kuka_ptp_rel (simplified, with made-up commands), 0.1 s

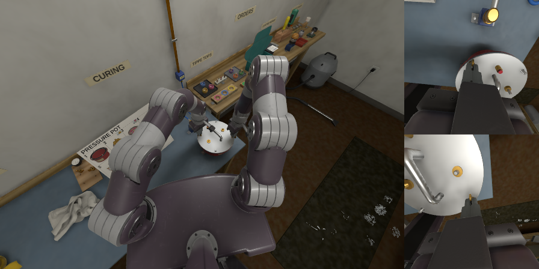R joints 15 41 21 106 0 11 -43, 401 -279 130, 0 0 -100, 47 -88 0, 3. L joints -35 55 17 73 0 35 62, 453 -86 131, 0 -1 -100, 46 -89 1, 3. Torso joints 825. Base. Camera 9 -15 885, 49 -10 -87, -20 -98 0

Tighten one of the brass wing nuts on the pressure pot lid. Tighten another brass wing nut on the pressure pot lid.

R: PTP_REL {A1 0.13, A2 -0.09, A3 0.08, A4 0.12, A5 0.89, A6 -0.15, A7 10.58}
R: GRIP(0.4)
L: PTP_REL {A1 0.11, A2 -0.02, A3 0.08, A4 -0.10, A5 0.38, A6 0.10, A7 -12.22}
L: GRIP(0.4)
